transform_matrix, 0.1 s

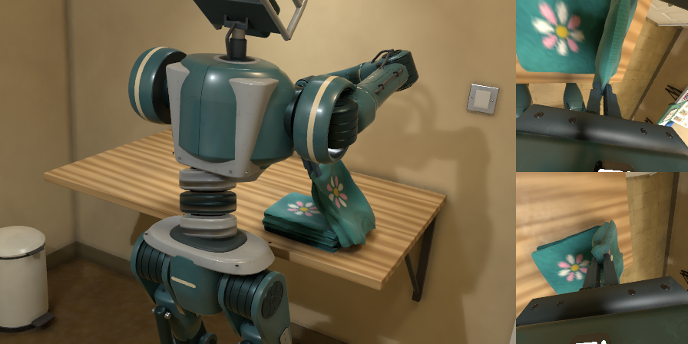R 444 -85 1001, 0 -46 -89, -1 -89 46, 8. L 313 -89 997, 1 -45 -89, 0 -89 45, 7. Base. Camera -1082 -660 1544, 83 44 -35, 49 -87 7
right matrix: 1.000 -0.009 0.000 0.444 -0.008 -0.889 -0.458 -0.085 0.004 0.458 -0.889 1.001; gripper: 0.008
left matrix: 1.000 0.003 0.012 0.313 0.008 -0.892 -0.453 -0.089 0.010 0.453 -0.891 0.997; gripper: 0.007
base: 0.000 0.000 0.000

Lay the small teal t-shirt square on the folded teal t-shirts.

right matrix: 1.000 -0.009 0.001 0.444 -0.008 -0.889 -0.458 -0.077 0.005 0.458 -0.889 0.992; gripper: 0.007
left matrix: 1.000 0.003 0.012 0.312 0.008 -0.891 -0.453 -0.081 0.009 0.453 -0.891 0.988
